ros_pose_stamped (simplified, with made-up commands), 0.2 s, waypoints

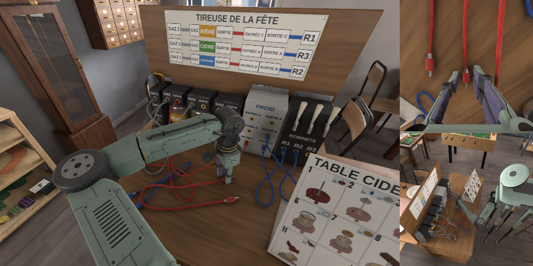R 641 96 38, 4 -5 -100, 73 69 -1, 30. Base. Camera 236 33 561, 72 30 -63, 38 -92 0
pose: {position: {x: 0.6413, y: 0.0964, z: 0.0375}, orientation: {x: 0.394, y: 0.918, z: -0.016, w: 0.026}}
gripper: {position: 0.0296}
base: {forward: 0.0000, left: 0.0000, turn_left: 0.000}

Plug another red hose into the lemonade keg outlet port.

pose: {position: {x: 0.6419, y: 0.0967, z: 0.0272}, orientation: {x: 0.394, y: 0.919, z: -0.013, w: 0.027}}
base: {forward: -0.0003, left: 0.0003, turn_left: 0.000}
